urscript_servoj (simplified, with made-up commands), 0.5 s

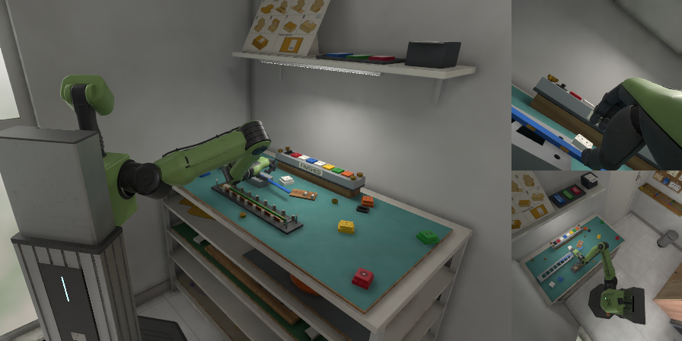R joints -37 121 123 -78 137, 537 -469 901, 56 -43 -70, 55 -44 71, 36, tips 15 22 124, 23 72 125, 6 72 125, -10 40 66. Torso joints 506. Base. Camera -769 -641 1483, 90 16 -40, 18 -98 1
servoj([-0.6451, 2.1067, 2.1473, -1.3678, 2.3849])
rq_move(160)
set_thumb([0.015, 0.022, 0.124])
set_index([0.023, 0.072, 0.125])
set_middle([0.006, 0.072, 0.125])
set_ring([-0.010, 0.040, 0.066])
set_torso([0.506])
set_base([0.000, 0.000, 0.0000])

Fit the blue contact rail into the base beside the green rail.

servoj([-0.7019, 2.1402, 2.1624, -1.4396, 2.4696])
set_thumb([0.015, 0.021, 0.124])
set_middle([0.006, 0.073, 0.125])
set_base([0.000, 0.000, 0.0005])
